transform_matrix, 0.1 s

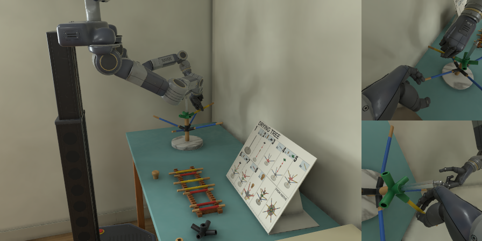R 548 211 201, 47 12 -88, -25 97 0, 8, tips 13 34 124, 24 57 125, 6 57 125, -10 43 56, -22 42 51. L 522 396 245, -31 -19 -93, -86 48 19, 43, tips 15 -18 125, 24 -76 125, 6 -76 125, -10 -40 66, -21 -39 60. Base. Camera 158 -1484 718, 15 94 -32, 99 -17 -3
right matrix: -0.849 -0.251 0.466 0.548 -0.222 0.968 0.117 0.211 -0.480 -0.004 -0.877 0.201; gripper: 0.008; thumb: 0.013 0.034 0.124; index: 0.024 0.057 0.125; middle: 0.006 0.057 0.125; ring: -0.010 0.043 0.056; little: -0.022 0.042 0.051
left matrix: -0.407 -0.859 -0.311 0.522 -0.858 0.476 -0.192 0.396 0.313 0.189 -0.931 0.245; gripper: 0.043; thumb: 0.015 -0.018 0.125; index: 0.024 -0.076 0.125; middle: 0.006 -0.076 0.125; ring: -0.010 -0.040 0.066; little: -0.021 -0.039 0.060
base: 0.000 0.000 0.000

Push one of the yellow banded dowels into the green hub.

right matrix: -0.849 -0.251 0.465 0.547 -0.222 0.968 0.117 0.211 -0.480 -0.004 -0.877 0.201; gripper: 0.014; thumb: 0.014 0.031 0.124; index: 0.024 0.061 0.125; middle: 0.006 0.061 0.125; ring: -0.011 0.042 0.056; little: -0.021 0.041 0.051
left little: -0.021 -0.039 0.059
